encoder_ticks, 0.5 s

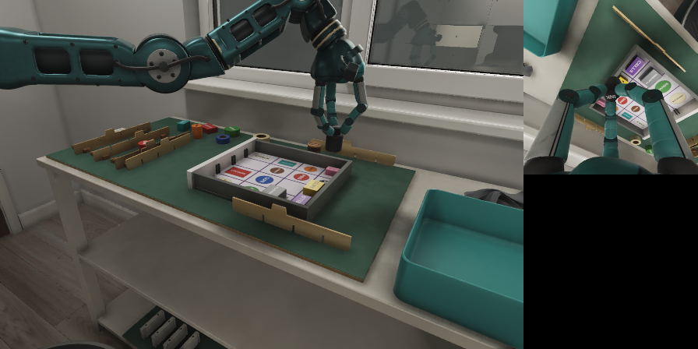R joints 27 78 42 -27 -84 -141, 643 -350 211, 8 -6 -99, -32 94 -8, 17, tips 0 -16 153, 14 8 152, -15 9 152. Torso joints 496. Base. Camera 94 -700 407, 63 64 -43, 72 -70 1
2359,2936,2529,1737,1094,446,17,0,-16,153,14,8,152,-15,9,152,496,0,0,2048

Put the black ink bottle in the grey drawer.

2361,2931,2542,1740,1089,441,2,0,-13,151,10,6,150,-11,4,150,496,67,7,2183
